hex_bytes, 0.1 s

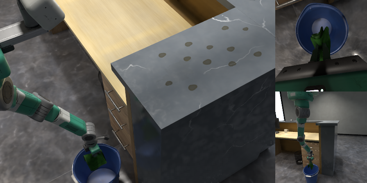R -307 1644 893, 0 100 0, 49 0 -87, 11. Base. Camera 2026, -3 78 63, 100 4 0

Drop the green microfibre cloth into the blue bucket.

802803880800800800F33800800800
